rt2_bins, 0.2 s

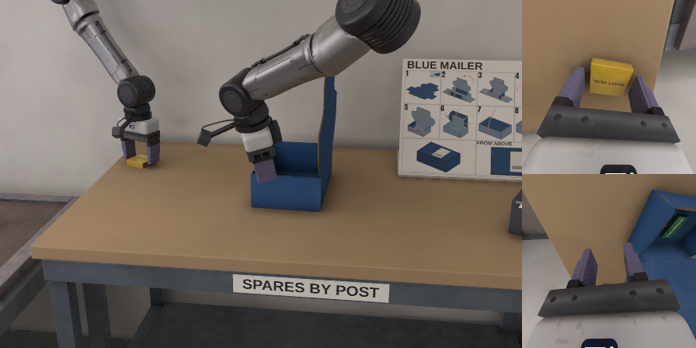R -133 -125 139, 27 -9 -96, 80 58 16, 44. L 95 351 24, 0 0 -100, 9 100 0, 71. Base. Camera -1282 -699 622, 83 42 -36, 45 -89 -1

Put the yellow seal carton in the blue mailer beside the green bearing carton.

0 128 128 128 128 128 128 136 128 128 123 128 128 128 71 128 128 128
